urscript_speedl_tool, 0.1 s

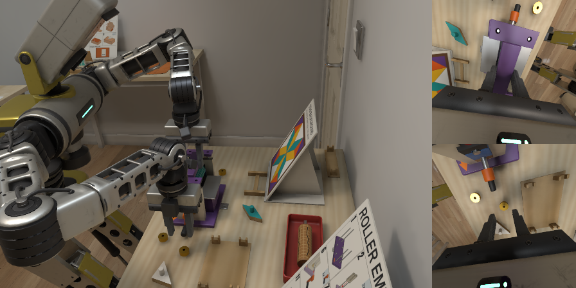R -132 579 637, 0 100 0, 98 0 -19, 36. L -105 514 821, 0 100 0, -98 0 19, 31. Base. Camera 1456, -4 49 87, 100 8 0

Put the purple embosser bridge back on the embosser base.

speedl(in_tool([0.000, 0.000, 0.000, 0.00, 0.00, 0.00]), a=5) # right
rq_move(172) # right
speedl(in_tool([-0.001, -0.003, 0.038, 0.00, 0.00, 0.00]), a=5) # left
rq_move(255) # left
set_base([0.000, 0.000, 0.00])
